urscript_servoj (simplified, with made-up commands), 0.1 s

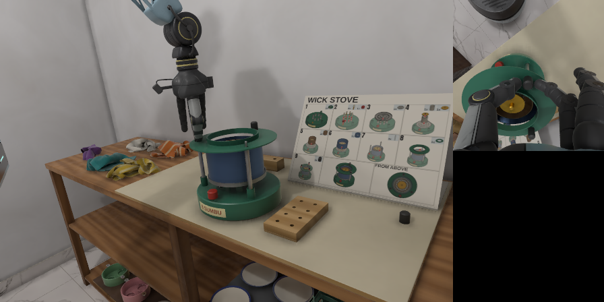R joints -20 28 -14 114 13 39 -72, 645 103 238, 1 3 -100, 34 94 3, 25, tips 0 -26 175, 30 96 176, 0 22 178, -30 96 175. Torso joints 597. Camera 294 -673 419, 47 83 -28, 85 -52 -12
servoj([-0.3576, 0.4801, -0.2409, 1.9840, 0.2189, 0.6894, -1.2491])
rq_move(213)
set_thumb([0.000, -0.026, 0.175])
set_index([0.030, 0.096, 0.176])
set_middle([0.000, 0.022, 0.178])
set_ring([-0.030, 0.096, 0.175])
set_torso([0.597])

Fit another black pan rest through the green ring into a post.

rq_move(195)
set_thumb([0.000, -0.030, 0.175])
set_index([0.030, 0.114, 0.166])
set_middle([0.000, 0.029, 0.178])
set_ring([-0.030, 0.117, 0.163])
